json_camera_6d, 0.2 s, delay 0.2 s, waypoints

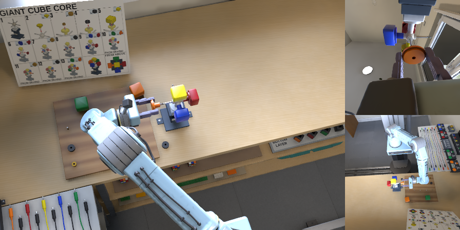R -59 -13 1289, 96 -22 15, -27 -76 60, 43. Base. Camera 1336, 6 -40 -92
{"arm": {"position": [-0.059, -0.013, 1.289], "rotation": [0.018, 0.617, 0.787, -0.267, -0.755, 0.599], "gripper": 0.043}, "base": [0.000, 0.000, 0.000]}

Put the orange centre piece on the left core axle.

{"arm": {"position": [-0.055, -0.014, 1.290], "rotation": [0.019, 0.619, 0.785, -0.268, -0.754, 0.600], "gripper": 0.029}, "base": [0.000, 0.000, 0.000]}
